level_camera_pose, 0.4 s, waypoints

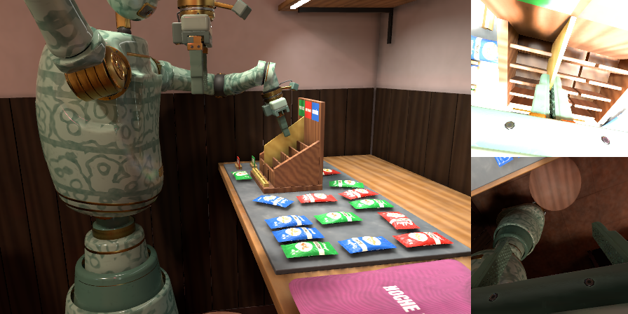R -67 24 720, 0 100 0, 2 0 -100, 110. L 167 202 1252, 34 94 5, 15 0 -99, 3. Base. Camera 1179, 0 22 98, 100 2 0
R483506430500600500502500400110 L542551563534594505515500401003 B500500500

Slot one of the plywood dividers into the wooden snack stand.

L542553563534594505515500401000
